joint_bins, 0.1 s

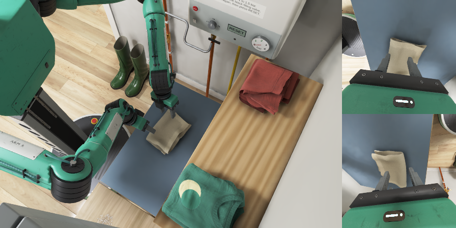R joints 87 2 -127 103 47 -56 42, 487 79 980, 38 15 -91, -92 19 -35, 56. L joints 64 46 -94 105 62 -59 -38, 538 182 971, 15 -19 -97, 96 -21 19, 50. Torso joints 865. Base. Camera 816 -273 2142, -20 35 -91, 92 38 -6

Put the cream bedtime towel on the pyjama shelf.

127 129 129 124 137 133 121 130 126 132 128 132 125 134 128 130 128 128 128 128
